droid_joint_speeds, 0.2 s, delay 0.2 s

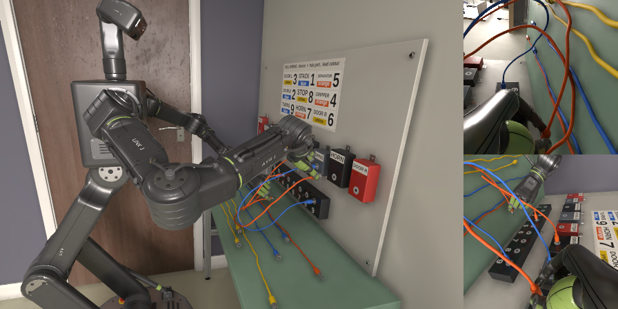R joints 49 60 -38 98 93 -55 -83, 570 -281 235, 70 -1 -71, 1 100 0, 3, tips 13 34 124, 16 58 125, 6 45 66, -10 42 58, -22 41 53. L joints 64 29 -98 90 11 -20 9, 556 0 29, 71 -5 -70, -3 99 -10, 1, tips 13 -35 125, 16 -59 126, 7 -44 64, -10 -42 57, -22 -41 52. Torso joints 446. Base. Camera 176 -890 497, 23 93 -29, 97 -24 2

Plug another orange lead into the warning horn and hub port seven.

[0.04, -0.09, -0.02, -0.12, -0.02, -0.02, -0.06, 1.00, 0.000, 0.000, 0.000, 0.000, 0.000, 0.000, 0.000, 0.000, 0.000, 0.000, 0.000, 0.000, 0.000, 0.000, 0.000, 0.76, -0.36, -0.41, 0.04, 0.62, -0.23, 0.03, 1.00, 0.000, -0.008, -0.004, 0.000, 0.000, 0.000, 0.000, 0.002, 0.006, 0.000, 0.000, 0.000, 0.003, -0.002, 0.005, -0.002, 0.000, 0.000, 0.00]
